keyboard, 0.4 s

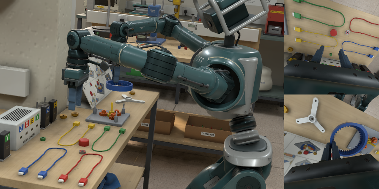R -69 458 1916, 0 100 0, 39 0 -92, 6. L -174 442 1453, -1 100 -1, -18 -1 -98, 49. Base. Camera 574, 2 26 97, 100 -9 0

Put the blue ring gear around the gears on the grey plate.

R> a8 r11 s81 e3 x6
